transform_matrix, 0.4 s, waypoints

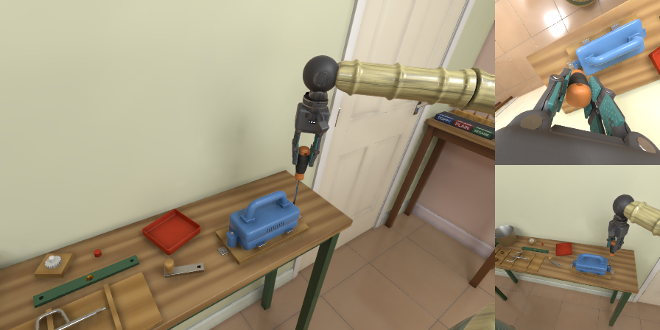R 646 -384 1105, 1 0 -100, 70 71 1, 33. Base. Camera 191 196 1514, 65 -54 -53, -60 -80 7
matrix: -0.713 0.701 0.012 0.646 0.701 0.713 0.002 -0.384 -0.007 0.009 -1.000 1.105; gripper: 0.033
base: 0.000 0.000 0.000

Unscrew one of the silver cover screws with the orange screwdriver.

matrix: -0.998 -0.066 0.013 0.647 -0.066 0.998 0.017 -0.385 -0.014 0.016 -1.000 1.100; gripper: 0.000
base: 0.000 0.000 -0.001
